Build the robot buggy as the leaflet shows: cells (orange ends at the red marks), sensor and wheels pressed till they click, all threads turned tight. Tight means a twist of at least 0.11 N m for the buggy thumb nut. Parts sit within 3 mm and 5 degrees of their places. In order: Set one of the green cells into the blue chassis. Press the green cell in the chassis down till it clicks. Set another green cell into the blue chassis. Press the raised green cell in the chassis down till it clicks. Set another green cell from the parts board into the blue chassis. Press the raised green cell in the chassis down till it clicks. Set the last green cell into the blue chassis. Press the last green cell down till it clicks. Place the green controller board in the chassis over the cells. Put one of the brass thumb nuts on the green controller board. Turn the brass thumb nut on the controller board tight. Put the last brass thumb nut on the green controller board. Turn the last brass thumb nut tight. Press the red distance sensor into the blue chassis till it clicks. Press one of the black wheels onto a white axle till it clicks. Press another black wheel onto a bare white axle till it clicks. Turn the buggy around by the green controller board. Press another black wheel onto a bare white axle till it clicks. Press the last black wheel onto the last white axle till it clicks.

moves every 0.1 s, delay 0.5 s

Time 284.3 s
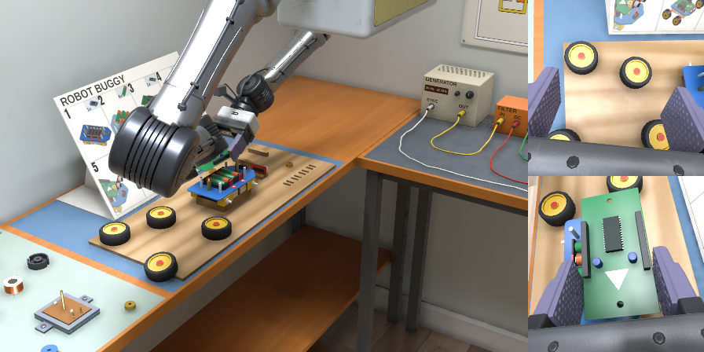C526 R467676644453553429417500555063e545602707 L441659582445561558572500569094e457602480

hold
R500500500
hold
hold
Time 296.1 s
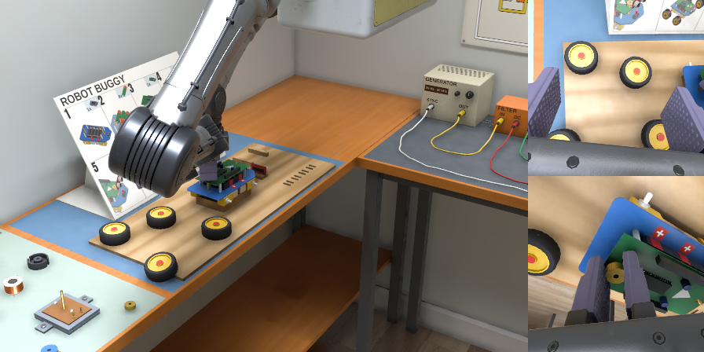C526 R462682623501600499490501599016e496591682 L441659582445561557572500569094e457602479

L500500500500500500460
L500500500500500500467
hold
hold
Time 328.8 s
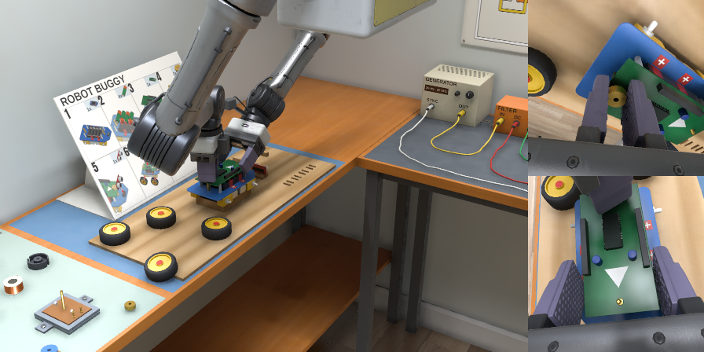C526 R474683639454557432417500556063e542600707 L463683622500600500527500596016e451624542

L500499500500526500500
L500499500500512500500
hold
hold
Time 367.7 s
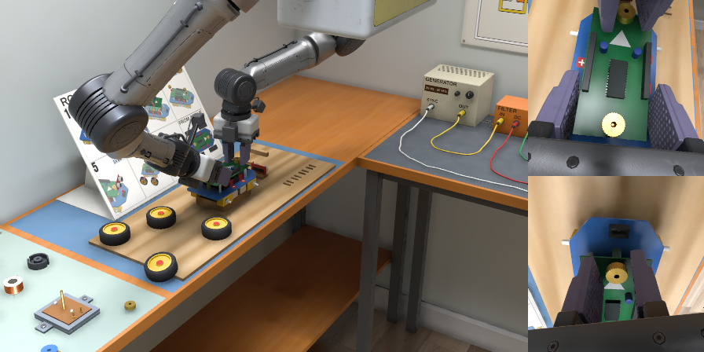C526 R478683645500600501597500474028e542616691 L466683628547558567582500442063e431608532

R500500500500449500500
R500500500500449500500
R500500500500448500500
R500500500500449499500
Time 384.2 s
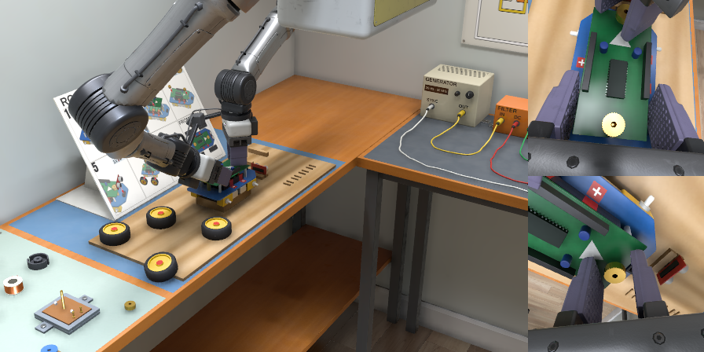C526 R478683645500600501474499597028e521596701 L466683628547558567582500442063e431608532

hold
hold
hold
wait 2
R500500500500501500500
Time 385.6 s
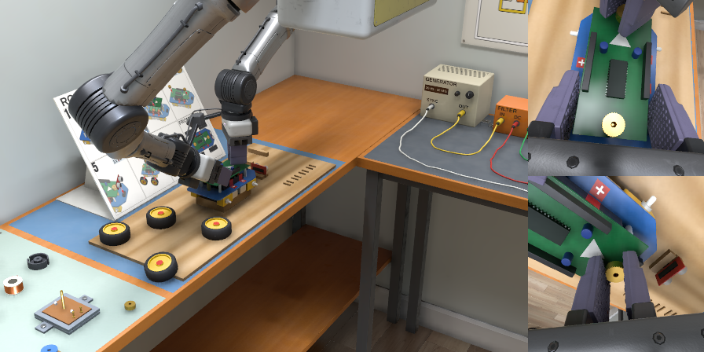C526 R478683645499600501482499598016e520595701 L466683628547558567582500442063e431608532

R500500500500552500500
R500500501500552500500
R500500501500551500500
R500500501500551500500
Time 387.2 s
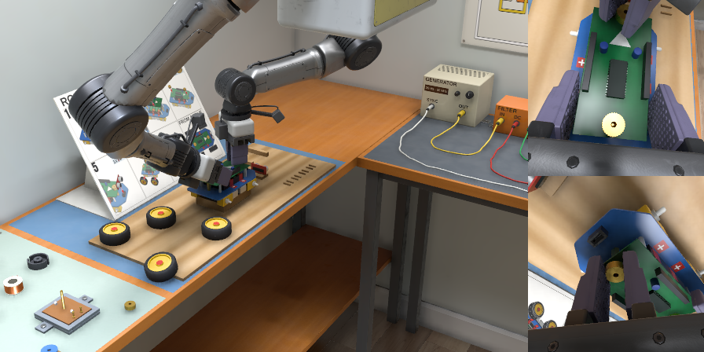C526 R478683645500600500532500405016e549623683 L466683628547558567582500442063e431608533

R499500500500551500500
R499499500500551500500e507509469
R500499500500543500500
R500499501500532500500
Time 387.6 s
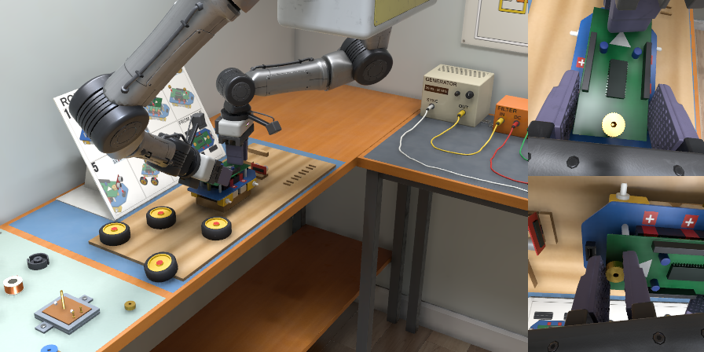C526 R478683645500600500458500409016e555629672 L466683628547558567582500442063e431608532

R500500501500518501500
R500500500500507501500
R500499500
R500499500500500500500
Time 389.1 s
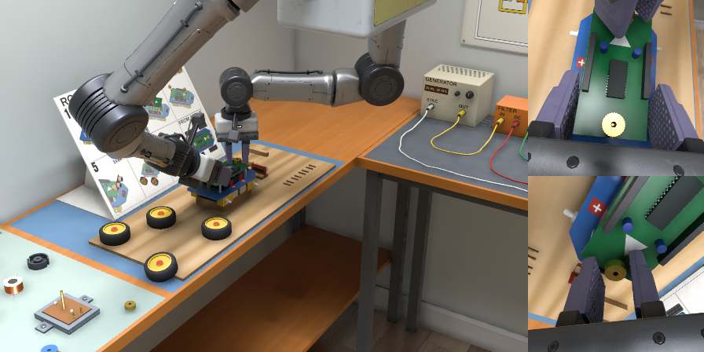C526 R478683645500600501401500484028e560635652 L466683628547558567582500442063e431608532

R499500499500456500500
R500500500500450500500e491490536
R500500500500449500500
R500500501500448500500
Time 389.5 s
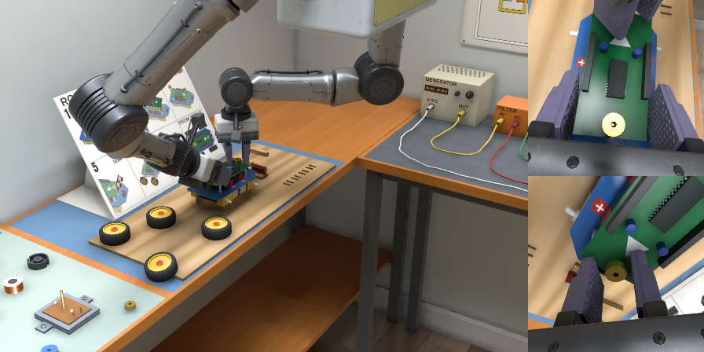C526 R478683645500600501403500475028e560635654 L466683628547558567582500442063e431608532

R500500500500448499500
R500500500500449499500
R500499500500449500500
R500500500500449500500
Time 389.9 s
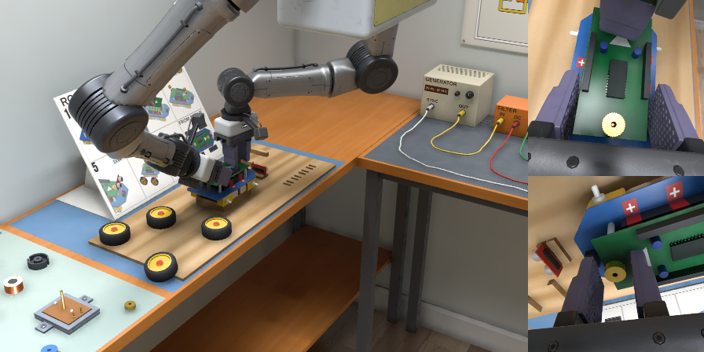C526 R478683645499600501437500422028e557632665 L466683628547558567582500442063e431608532

R500500500500449499500
R500500500500449499500
R500499500500448500500
R500500500500448500500
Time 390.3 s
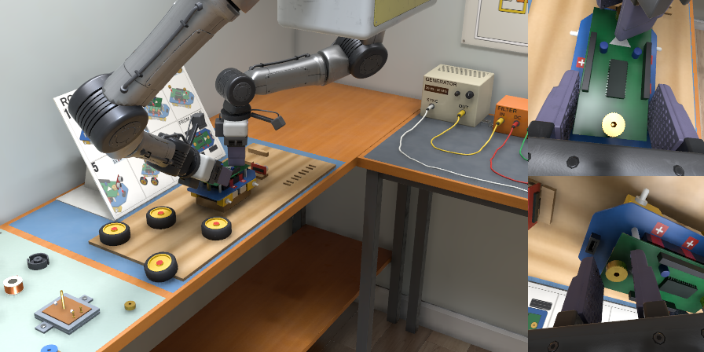C526 R478683645500600501508501400028e552626678 L466683628547558567582500442063e430608532

R500500500500449500500e482482517
R500500500500449499500
R500499500500449499500
R500500499500449500500
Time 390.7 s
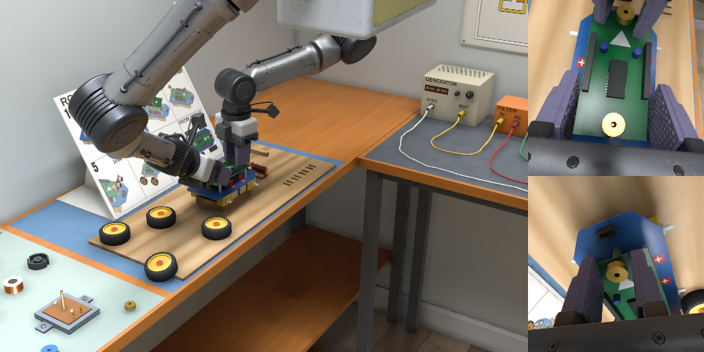C526 R478683645500600501574501433028e546620687 L466683628547558567582500442063e430608532

R500500500500448500500
R500500500500448499500
R500500500500449499500
R500500499500449500500
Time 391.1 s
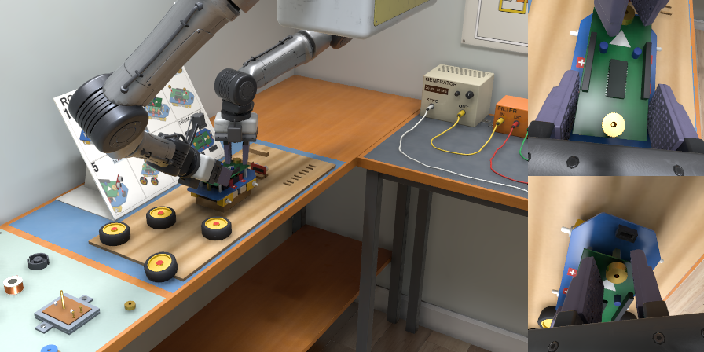C526 R478683645500600501600500502028e539613694 L466683628547558567582500442063e431608532

R500499500500448500500
R500499500500448500500
R500500500500449499500
R500500500500457499500
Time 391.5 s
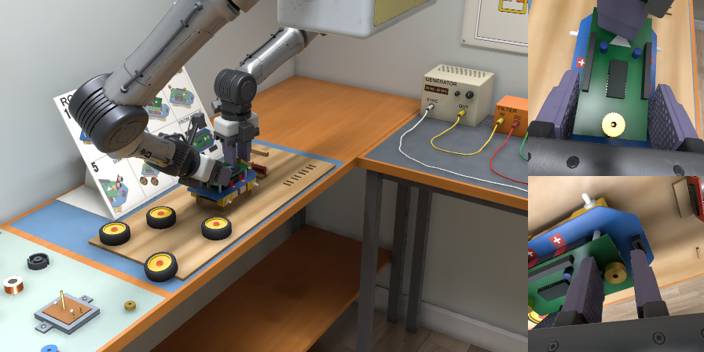C526 R478683645500600501571499571028e532606698 L466683628547558567582500442063e431608532

R500500500500468500500
R501500500500482500500
hold
hold
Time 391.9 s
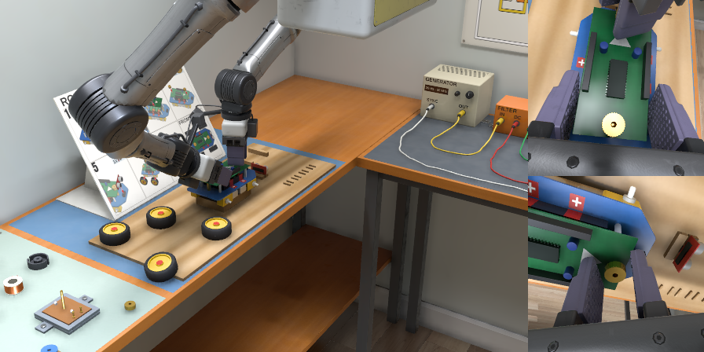C526 R478683645499600501503499600028e524599701 L466683628547558567582500442063e431608532

R500500500500500500472
hold
hold
hold
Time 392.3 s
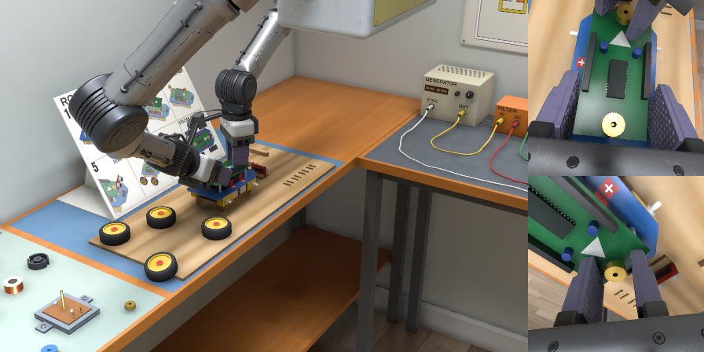C526 R478683645500600501464499593028e519594701 L466683628547558567582500442063e431608532

hold
hold
R500500500500501500500
R500500500500509500500
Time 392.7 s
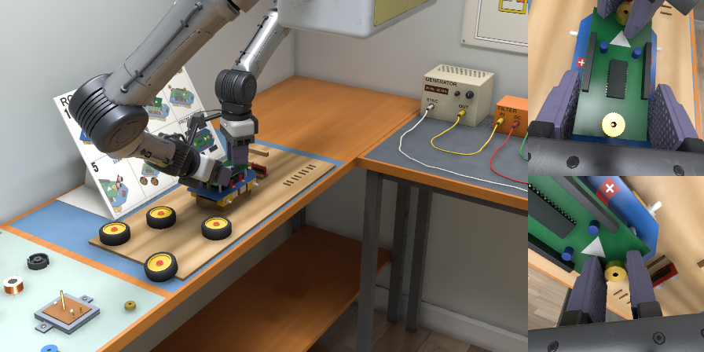C526 R478683645500600501463499593018e519594701 L466683628547558567582500442063e431608532

R500500500500519500500
R500500500500533500500
R500500500499544500500
R499500500500550500500
R499500500500551500500
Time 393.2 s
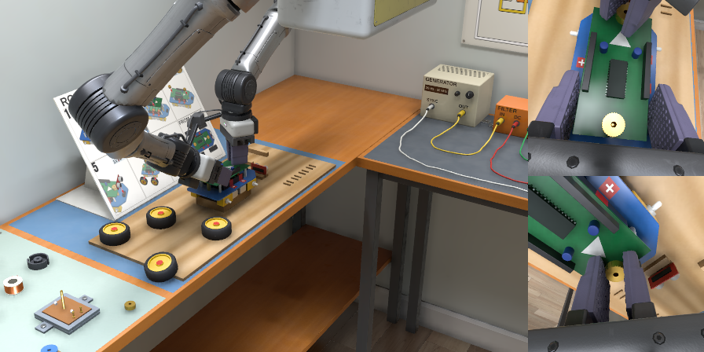C526 R478683645500600501465499594016e519594701 L466683628547558567582500442063e431608532

R499500500500552501500
R500500501500552501500
R500500501500551501500
R500500501500551500500
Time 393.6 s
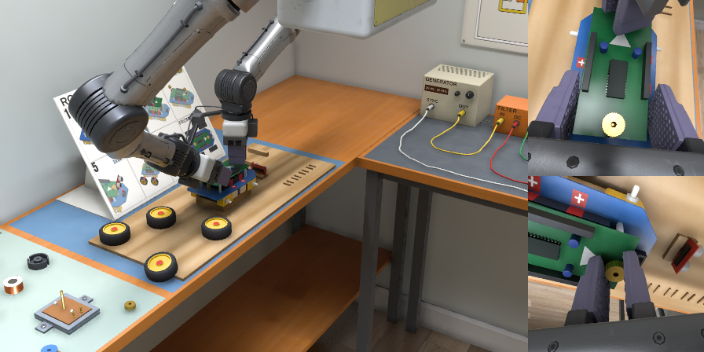C526 R478683645500600501517500599016e524598701 L466683628547558567582500443063e431608532

R500500500500551500500
R500500500500552501500
R500500500500552501500
R500500501500552501500
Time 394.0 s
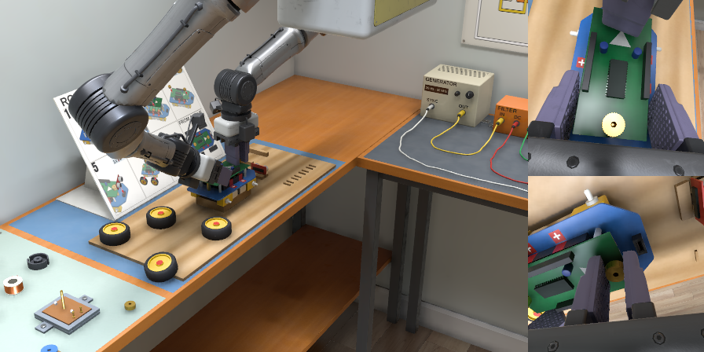C526 R478683645500600501580500560016e532606698 L466683628547558567582500443063e431608532

R500500501500551500500e514514487
R500500500500551500500
R499499500500551500500
R500499500500552501500
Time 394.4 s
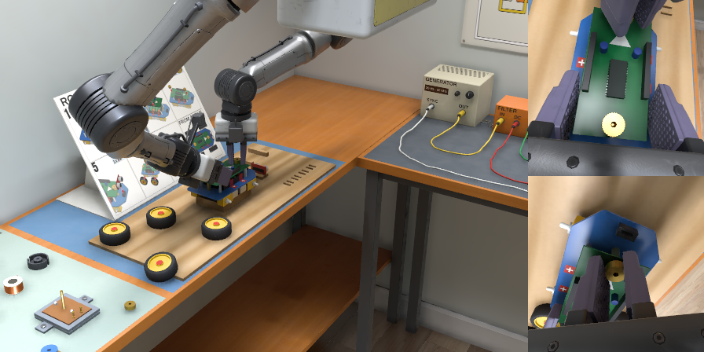C526 R478683645500600501599500489016e539613694 L466683628547558567582500442063e431608533

R500500500500552501500
R500500500500552500500
R500499500500551500500
R500499500500551500500
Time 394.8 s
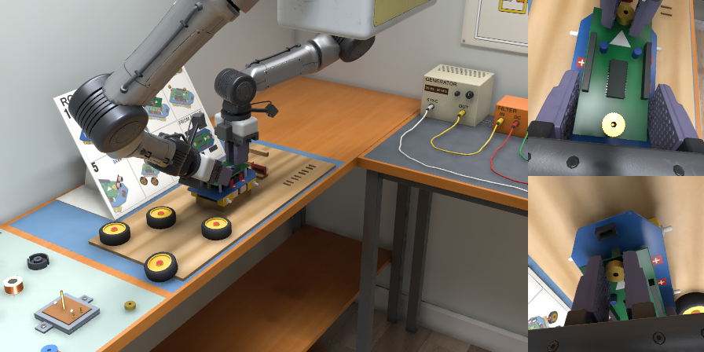C526 R478683645500600500565500424016e546619688 L466683628547558567582500442063e431608533

R500499500500551500500
R499499500500552501500e510511472
R499500500500551501500
R499499500500550501500
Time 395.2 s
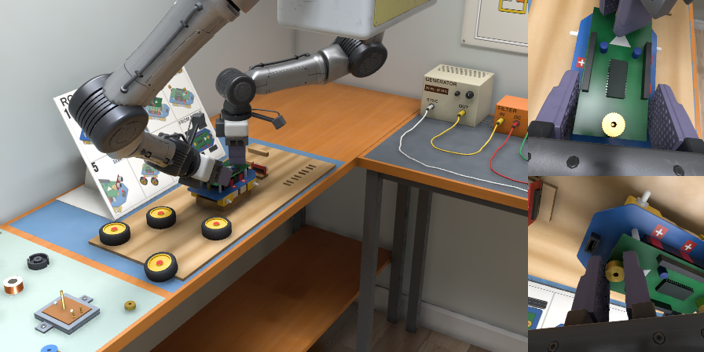C526 R478683645500600500494500400016e552626678 L466683628547558567582500442063e431608533

R500499500500543500500
R500499500500533500500
R500499501500519501500
hold
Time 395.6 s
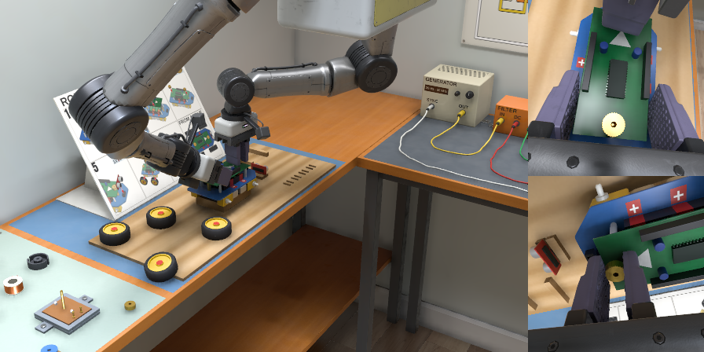C526 R478683645500600501427500431016e557631666 L466683628547557567582500442063e431608532

hold
R499499500500499500511
hold
hold
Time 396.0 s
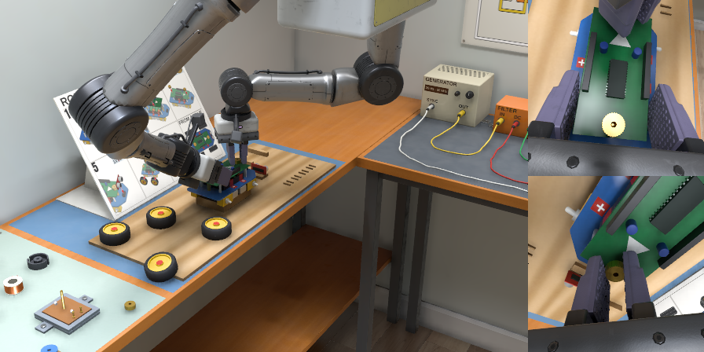C526 R478683645500600501402500481016e559635654 L466683628547558567582500442063e431608532

hold
hold
R501501500500492500500
R501501500500481500500e499496517
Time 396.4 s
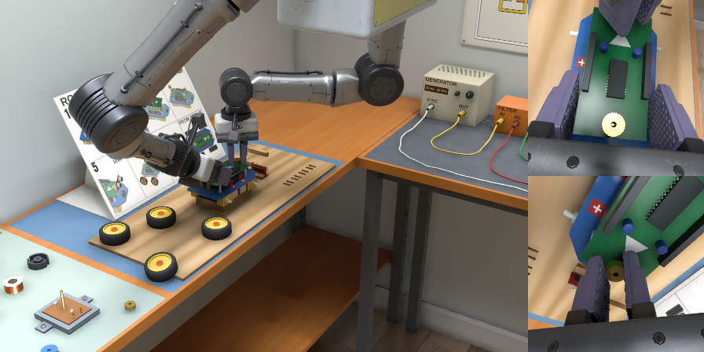C526 R478683645500600501401500484017e559635653 L466683628547557567582500443063e431608532

R500500500500467500500
R499499500500456500500
R500500500500450500500
R500500500500449500500
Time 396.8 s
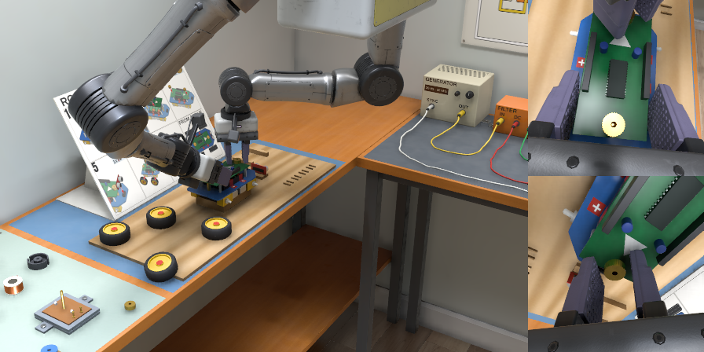C526 R478683645500600501402500482027e559635653 L466683628547558567582500442063e430608532

R500500500500448499500
R500500500500448499500
R500500500500449499500
R500500499500449500500e486485527
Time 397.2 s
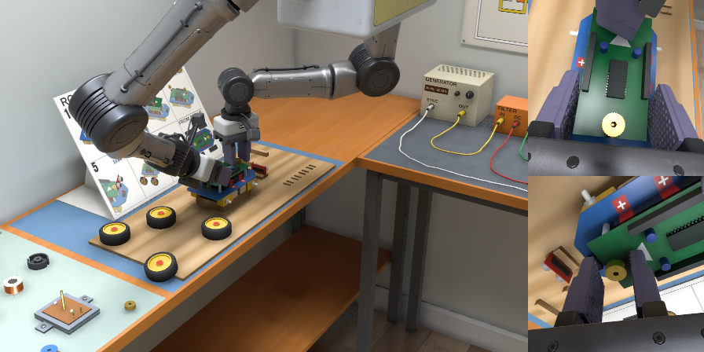C526 R478683645500600501424500435027e558633662 L466683628547558567582500442063e431608532

R500500500500449500500
R500500500500449499500
R500500499499448499500
R500499500499448500500
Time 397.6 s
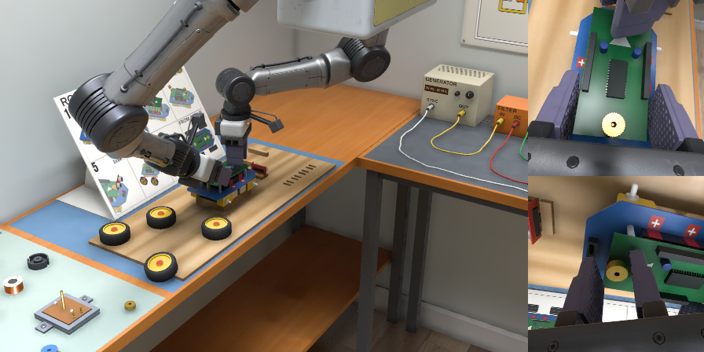C526 R478683645500600501489501401027e554628675 L466683628547558567582500442063e431608532

R501499501500449500500
R501500500500449500500
R500500499500449500500
R500500500500448499500
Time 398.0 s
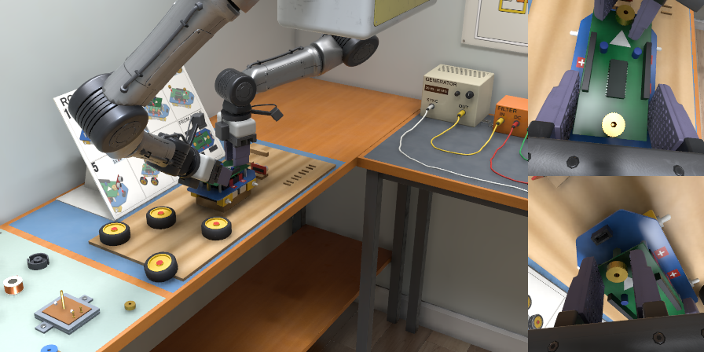C526 R478683645500600501560501420027e548621685 L466683628547558567582500442063e430608532

R500500500500448499500
R500500500500449500500
R500500500500449500500
R500500499500448500500
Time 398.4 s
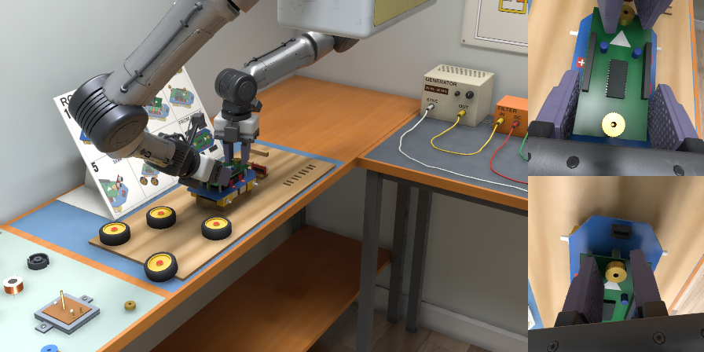C526 R478683645499600500599501483027e541615692 L466683628547558567582500442063e431608532

R499500500500449500500
R500500500500449500500
R500499500500448500500
R501499499500449499500e478480504
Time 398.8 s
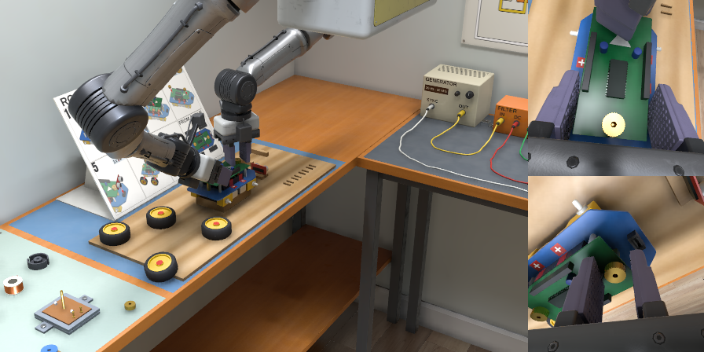C526 R478683645500600500583500556027e534608697 L466683628547558567582500442063e431608532

R500500500500457499500
R500500500500468500500
R501500500500482500500
R500500500500493500500
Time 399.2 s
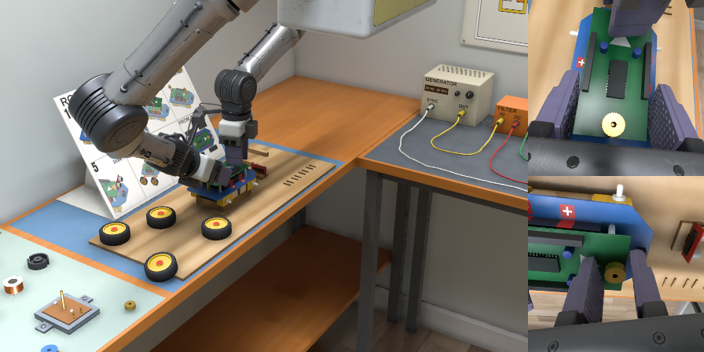C526 R478683645499600501522500598027e526601700 L466683628547558567582500442063e430608532

hold
hold
hold
R500500499500500500472
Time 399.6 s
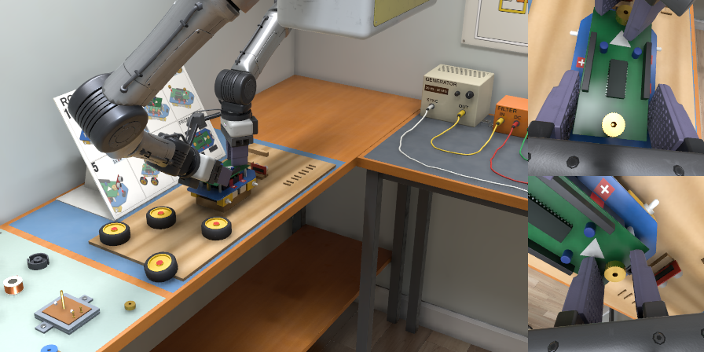C526 R478683645500600501466499594027e519594702 L466683628547558567582500442063e430608533

hold
hold
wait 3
R500500500500501500500
R500500500500509500500
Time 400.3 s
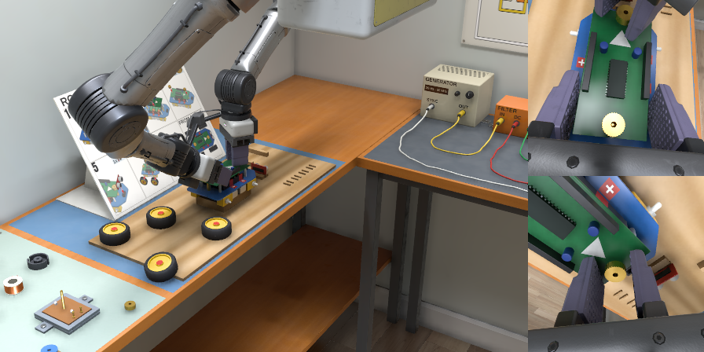C526 R478683645500600501463499593027e518593701 L466683628547558567582500442063e430608532

R500500500500520500500
R500500500500533500500
R500500500500544500500
R500500500500550500500
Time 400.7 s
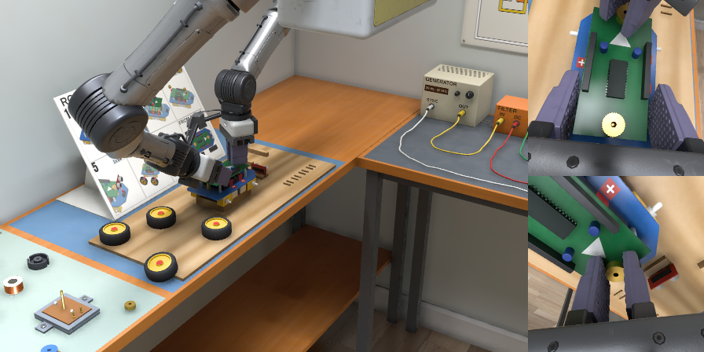C526 R478683645500600501463499593016e518593701 L466683628547558567582500442063e430608533

R500500500500552501500
R500500500500553501500
R500500501500553500500
R500500501500552500500
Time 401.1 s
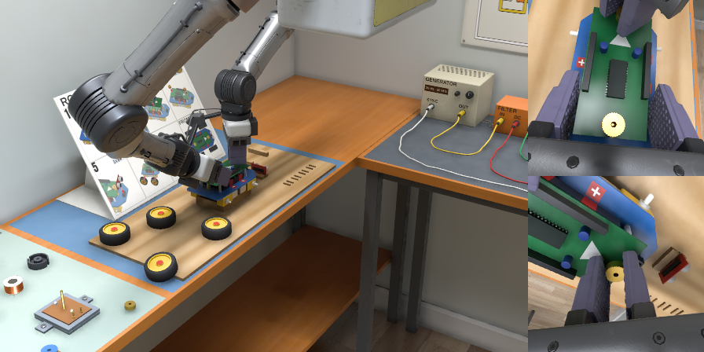C526 R478683645500600501490499600016e521596701 L466683628547558567582500442063e430608533

R500500500500552500500
R500500500500552501500
R500500500500552501500
R500500501500544500500
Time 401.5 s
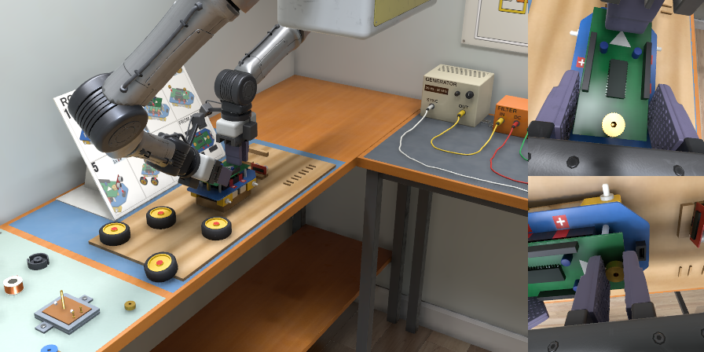C526 R478683645500600501560500580016e529604699 L466683628547558566582500442063e430608533

R500500501500533500500
R499500501500520500500
hold
hold
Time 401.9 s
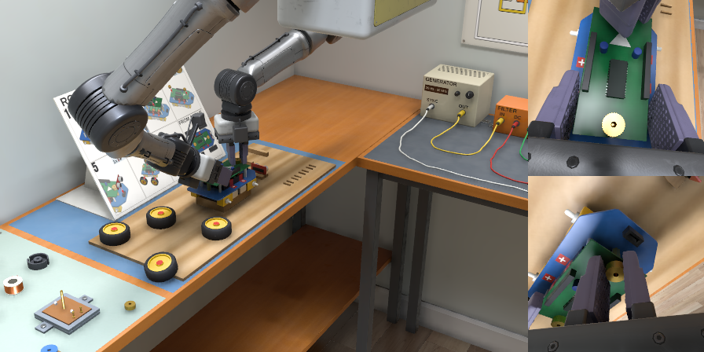C526 R478683645500600501599500516016e537611695 L466683628547558566582500442063e430608533

R500500500500509500500
R500500500500519500500
R500500500500523500500
R500500500500521500500
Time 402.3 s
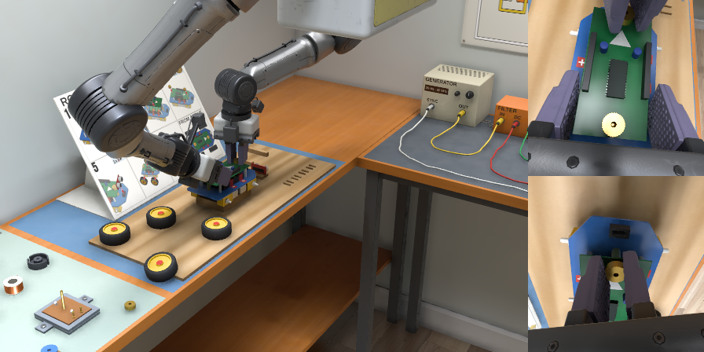C526 R478683645500600500594500467016e542616692 L466683628547558566582500442063e430608533

R500500500500513500500
R500500500500505500500
hold
hold
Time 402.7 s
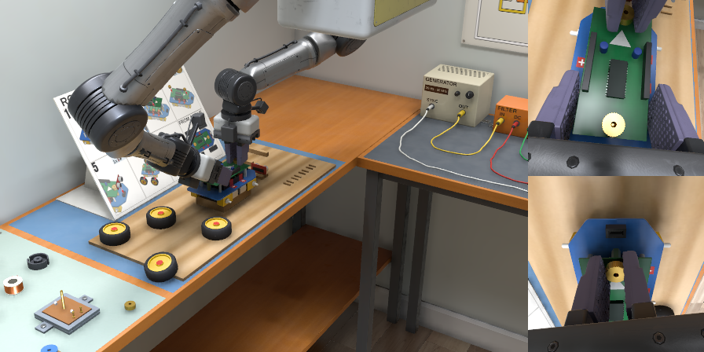C526 R478683645500600500589500454016e543617690 L466683628547558566582500442063e430608533

R500500500500510500500
R500500500500522500500
R499499500500534500500e509508490
R499500500500543501500
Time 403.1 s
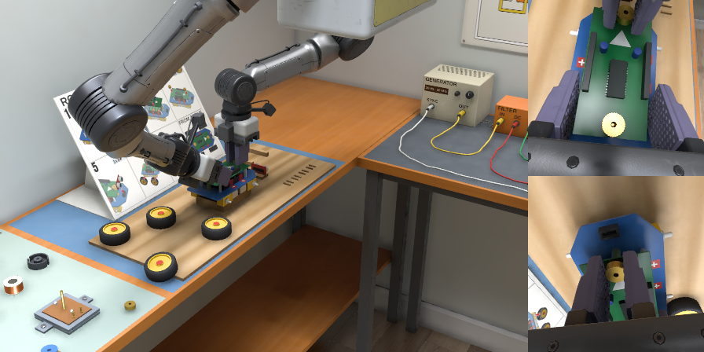C526 R478683645500600500578500438016e545619688 L466683628547558566582500442063e430608533

R499500500500548501500
R500500500500549500500
R500499500500549500500
R499499501500549501500
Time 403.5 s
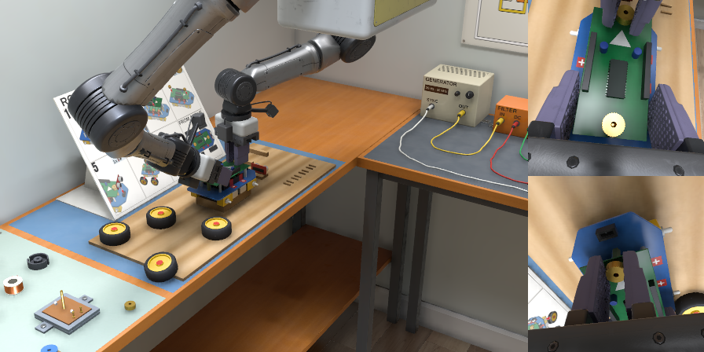C526 R478683645500600500568500427016e546620687 L466683628547558566582500442063e430608533

R499500501500549501500
R500500501500547500500e509510476
R501500500500539500500
R500500500500529500500
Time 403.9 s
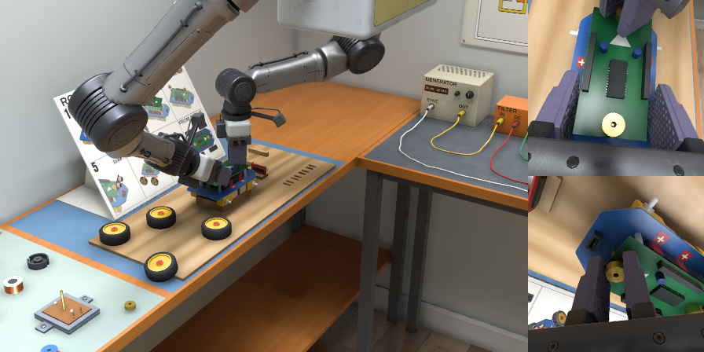C526 R478683645500600501509501400016e551625679 L466683628547558566581500442063e430608533

R500500500500516500500
hold
hold
R500500500500510500500
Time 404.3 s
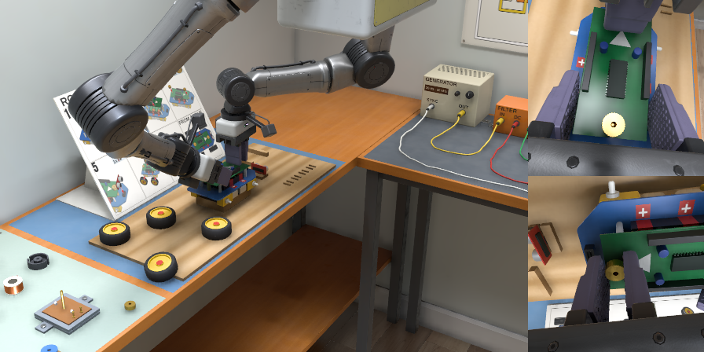C526 R478683645500600500443500418017e556630669 L466683628547558566581500442063e430608533

R500500500500519500500
R500500499500523500500
R500500499500521500500
R500500499500514500500
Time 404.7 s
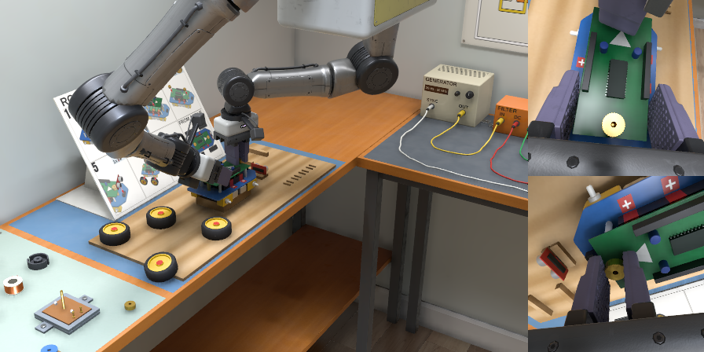C526 R478683645500600501424500435016e557632664 L466683628548558566581500442063e430608533

hold
hold
R500500500500500500512
hold
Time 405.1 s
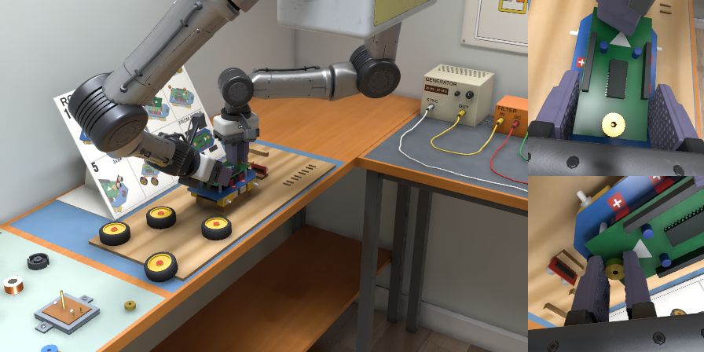C526 R478683645500600501412500453016e558633660 L466683628547558566581500442063e430608533

hold
hold
hold
hold
R500498500
